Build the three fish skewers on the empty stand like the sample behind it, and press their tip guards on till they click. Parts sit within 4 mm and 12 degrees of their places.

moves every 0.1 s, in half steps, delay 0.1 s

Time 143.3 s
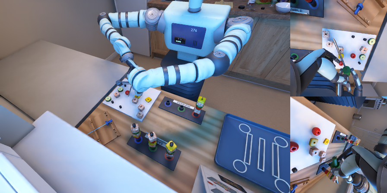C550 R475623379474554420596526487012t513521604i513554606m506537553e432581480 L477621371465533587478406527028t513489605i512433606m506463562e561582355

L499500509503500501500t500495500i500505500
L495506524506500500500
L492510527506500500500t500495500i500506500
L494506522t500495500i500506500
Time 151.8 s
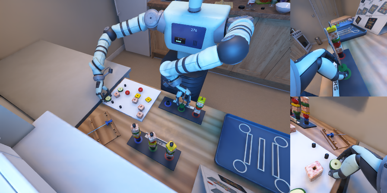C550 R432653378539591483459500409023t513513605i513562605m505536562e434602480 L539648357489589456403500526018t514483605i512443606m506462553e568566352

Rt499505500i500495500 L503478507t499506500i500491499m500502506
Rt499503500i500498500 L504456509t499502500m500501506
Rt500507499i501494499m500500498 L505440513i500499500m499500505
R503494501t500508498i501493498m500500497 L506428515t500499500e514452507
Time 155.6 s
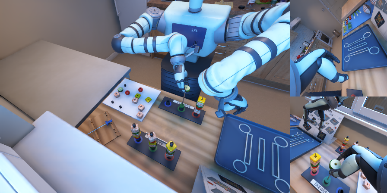C550 R538615355539591483460500408020t513516604i513559605m506537556e462586414 L567609316500600504400500496027t513488605i512434605m505464562e603542350

R499496503
hold
hold
R499508503
R500518500
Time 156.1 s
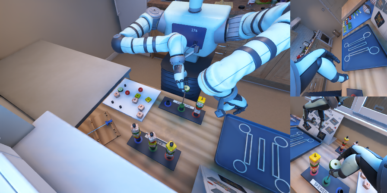C550 R537615355539591483460500408020t513516604i513559605m506537556e462586414 L567609316500600504400500496027t513488605i512434605m505464562e603542350

R500522500
R499526503 L499496503
R499540503
R500556504
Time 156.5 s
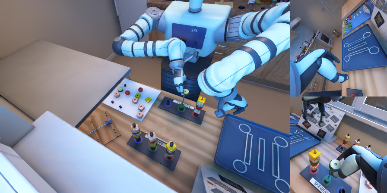C550 R537621355539591483460500408020t513516604i513559605m506537556e462590415 L567609316500600504400500496027t513488605i512434605m505464562e603542350

R502568504
R501574502
R499570503
R499558503
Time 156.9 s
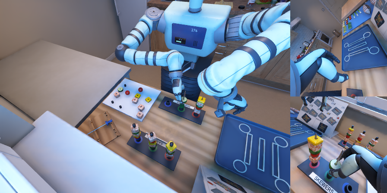C550 R537637355539591483460500408020t513516604i513559605m506537556e463601416 L567609316500600504400500496027t513488605i512434605m505464562e603542350

R499538503
R500520504
hold
R501500502
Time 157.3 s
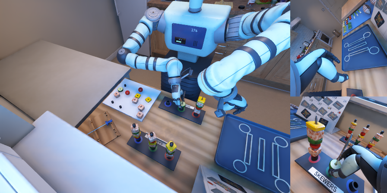C550 R537645355539591483460500408020t513516604i513559605m506537556e463608419 L567609316500600504400500496027t513488605i512434605m505464562e603542350

hold
hold
R499496503t499504500i500497500m500500501
R497496503t500501500i500499500m500500501
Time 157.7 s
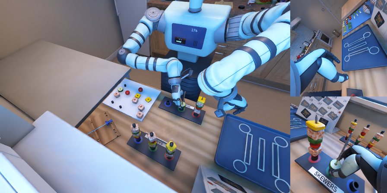C550 R537645355539591483460500408020t513516604i513559605m506537556e463608419 L567609316500600504400500496027t513488605i512434605m505464562e603542350

Rt500499500i500501500m500500499
R497496503t500499500m500500499
R495496504t500498500i500502500
R491496508t500497500i500502500
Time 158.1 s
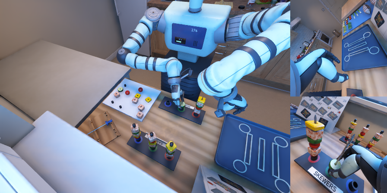C550 R537645355539591483460500408022t513514605i512560605m506537556e463608419 L567609316500600504400500496027t513488605i512434605m505464562e603542350

R475494513t500494500i500507500m500500501
R458492518501502497500t500496500i500507500m500500504
R437492516505504496500m500500505
R420490512509504496500
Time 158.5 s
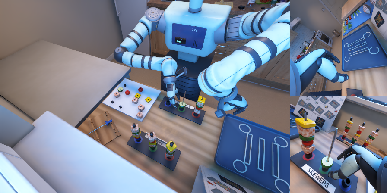C550 R530644358540590483459501409030t513510605i512567605m506537559e458607423 L567609316500600504400500496027t513488605i512434605m505464562e603542350

R409490506515504494500m500500503
R401492503517508493500t499500500
R399490502509512496500
R401490503502516499500t500501500
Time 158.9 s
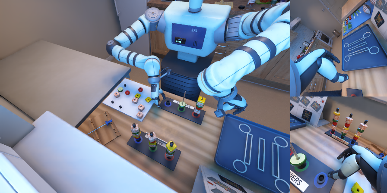C550 R506643358543590490453512412030t513509605i512568605m506537562e445601436 L567609316500600504400500496027t513488605i512434605m505464562e603542350

R404492504493520505500
R409494506487522510500
R426502505488522512500e483500537
R448514505489518509500e494508522
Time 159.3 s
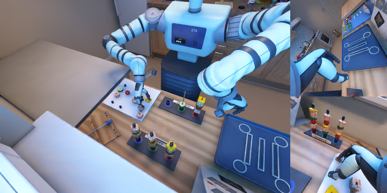C550 R486642358536591477440504420030t513510605i512568605m506537562e439600447 L567609316500600504400500496027t513488605i512434605m505464562e603542350

R473516503493512505500
R492514501499506503500
hold
hold
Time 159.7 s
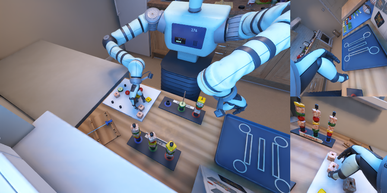C550 R482646358532591473435500424030t513510605i512568605m506537562e439602449 L567609316500600504400500496027t513488605i512434605m505464562e603542350

hold
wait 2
R504498500
hold
hold
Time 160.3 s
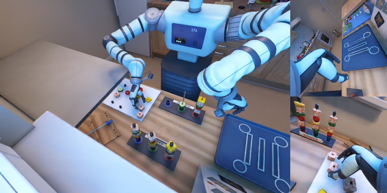C550 R483646358532591473435500424030t513510605i512568605m506537562e439602448 L567609316500600504400500496027t513488605i512434605m505464562e603542350

R501496502
hold
R501498502t500503500i500497500
R501512502t500505500i500495500
R501526502498502501500
R501524502t500505500i501494500
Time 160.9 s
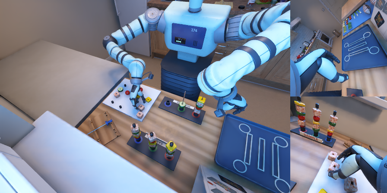C550 R483648358532591473435500424025t513513605i512565605m506537562e439604448 L567609316500600504400500496027t513488605i512434605m505464562e603542350

R501514502t500504500i501494500
R501506502t500504500i500494500
Rt500504500i500495500
Rt500505500i500495500
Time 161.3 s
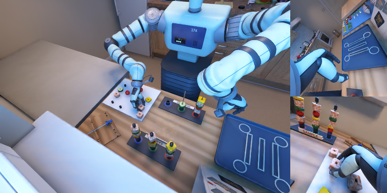C550 R482651358532591472435500424018t513517605i513559605m506537562e440606449 L567609316500600504400500496027t513488605i512434605m505464562e603542350

Rt500503499i500497499
Rt500506498i501493498m500500498
R501494502t500508498i501492498m500500497
R503474501t500509498i501492498
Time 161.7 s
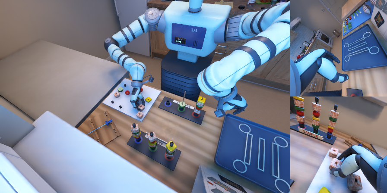C550 R483651358532591472435500424015t513519604i513557605m506537561e440606449 L567609316500600504400500496027t513488605i512434605m505464562e603542350

R507454501m500500497
R525444502496498502500t501508499
R546442500493498505500m500500497
R566440498492500508500e517482452
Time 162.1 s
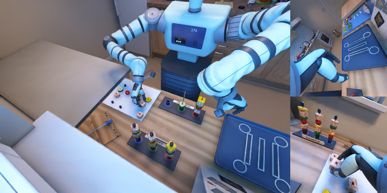C550 R488640358530590470435496424014t513520604i513556605m506537557e440602445 L567609316500600504400500496027t513488605i512434605m505464562e603542350

R584436497489500509500
R590434497489498509500m500500497
R590434497493496505500
R588434498500492500500
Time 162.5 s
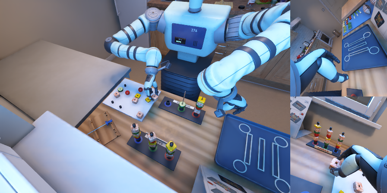C550 R506626357526590464437487424014t513520604i513556605m506537554e447597431 L567609316500600504400500496027t513488605i512434605m505464562e603542350

R588434498506488498500
R592442496510484493500m500501499
R594452495513484490500
R583470495511486491500
